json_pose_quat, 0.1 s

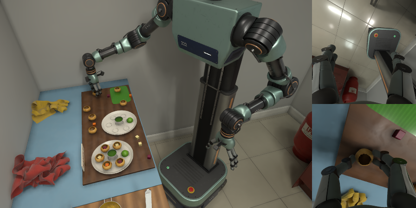R 392 -590 36, 0 0 -100, -6 100 0, 38, tips 0 -28 145, 12 27 147, -12 27 147. L 189 270 44, 0 0 -100, 0 -100 0, 126, tips 0 75 145, 12 -74 147, -12 -74 147. Base. Camera 816 551 859, -50 -60 -63, -77 64 -1
{"right": {"position": [0.392, -0.590, 0.036], "rotation": [0.001, -0.029, 1.000, 0.000], "gripper": 0.038, "thumb": [0.000, -0.028, 0.145], "index": [0.012, 0.027, 0.147], "middle": [-0.012, 0.027, 0.147]}, "left": {"position": [0.189, 0.270, 0.044], "rotation": [0.001, -1.000, 0.000, 0.001], "gripper": 0.126, "thumb": [0.000, 0.075, 0.145], "index": [0.012, -0.074, 0.147], "middle": [-0.012, -0.074, 0.147]}, "base": [0.000, 0.000, 0.000]}

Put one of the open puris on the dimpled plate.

{"right": {"position": [0.393, -0.586, 0.054], "gripper": 0.022, "thumb": [0.000, -0.022, 0.145], "index": [0.012, 0.022, 0.146], "middle": [-0.012, 0.022, 0.146]}, "left": {"rotation": [0.000, -1.000, 0.000, 0.001]}}
